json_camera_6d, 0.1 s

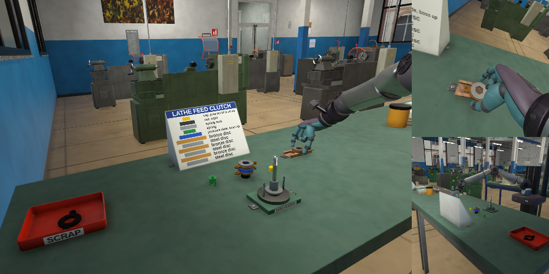R 359 39 991, -29 93 25, -27 -32 91, 39, tips 15 9 124, 15 84 125, 6 44 74, -10 40 66, -22 39 59. Base. Camera 395, -3 -95 -32
{"arm": {"position": [0.359, 0.039, 0.991], "rotation": [-0.919, -0.196, -0.341, -0.267, -0.324, 0.907], "gripper": 0.039, "thumb": [0.015, 0.009, 0.124], "index": [0.015, 0.084, 0.125], "middle": [0.006, 0.044, 0.074], "ring": [-0.010, 0.040, 0.066], "little": [-0.022, 0.039, 0.059]}, "base": [0.000, 0.000, 0.000]}

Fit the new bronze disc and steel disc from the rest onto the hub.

{"arm": {"position": [0.359, 0.039, 0.991], "rotation": [-0.902, -0.180, -0.393, -0.326, -0.315, 0.891], "gripper": 0.040, "thumb": [0.015, 0.009, 0.124], "index": [0.015, 0.084, 0.125], "middle": [0.006, 0.044, 0.074], "ring": [-0.010, 0.040, 0.066], "little": [-0.021, 0.039, 0.059]}, "base": [0.000, 0.000, 0.000]}
